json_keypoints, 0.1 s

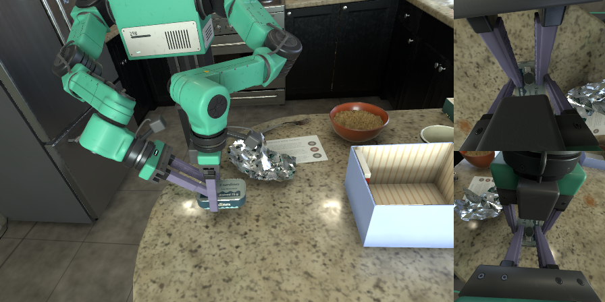R 525 184 83, -7 76 -64, 100 10 0, 24. L 524 198 56, 1 -8 -100, -100 -9 0, 60. Camera 938 343 502, -77 -19 -61, -14 98 -13
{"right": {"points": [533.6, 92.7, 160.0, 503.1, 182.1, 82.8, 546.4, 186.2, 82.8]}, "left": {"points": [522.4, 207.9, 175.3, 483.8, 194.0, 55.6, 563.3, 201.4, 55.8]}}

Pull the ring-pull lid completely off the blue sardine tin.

{"right": {"points": [533.3, 91.3, 167.6, 514.5, 181.6, 90.1, 534.4, 183.5, 90.1]}, "left": {"points": [521.8, 208.3, 173.8, 488.1, 194.9, 54.2, 557.7, 201.3, 54.3]}}
